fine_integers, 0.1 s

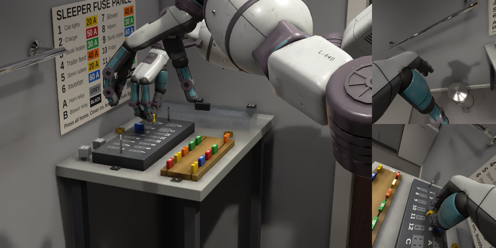R 714 -472 916, 1 3 -100, 65 76 3, 3, tips 21 46 153, 33 68 155, 9 69 154. L 681 4 1100, 0 0 -100, -100 0 0, 119, tips 21 13 152, 30 -130 154, 6 -130 154. Base. Camera 625 1117 1408, 0 -95 -31, -100 1 -1
71419,-47191,91585,10929,29395,449,252,2143,4590,15266,3281,6821,15487,883,6943,15412,68103,441,110016,-22205,22201,1,11900,2135,1347,15195,2995,-12956,15361,581,-13007,15449,0,0,0

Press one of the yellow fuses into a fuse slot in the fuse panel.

74085,-47896,91222,8390,30225,508,0,2450,6864,14439,3044,5492,14970,785,5944,14959,68121,453,110007,-22209,22215,-5,11900,2134,1347,15195,2996,-12955,15362,581,-13005,15449,7,-6,1
